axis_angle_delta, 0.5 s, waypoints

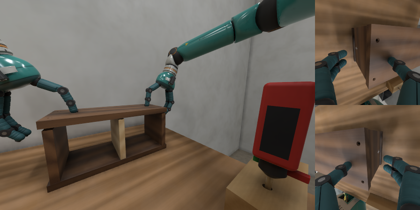R 530 -289 148, 3 42 -91, -2 -91 -42, 71, tips 0 -44 146, 12 43 146, -12 44 147. L 538 28 145, 2 -43 -90, -4 -90 43, 91, tips 0 54 145, 12 -53 147, -12 -56 147. Base. Camera 174 -52 216, 82 -56 -14, -57 -83 0

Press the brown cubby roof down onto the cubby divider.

right position: -0.1 -0.2 -1.6; rotation: -0.91 0.40 -0.01 1.2; gripper: 4.9; thumb: 0.0 0.5 0.0; index: 0.0 -0.7 0.0; middle: 0.0 -0.9 0.0
left position: 0.0 0.0 -1.6; rotation: 0.90 0.43 0.02 0.6; gripper: 5.9; thumb: 0.0 -1.2 0.1; index: 0.0 1.6 0.0; middle: 0.0 1.9 0.0
base: 0.0 0.0 0.0
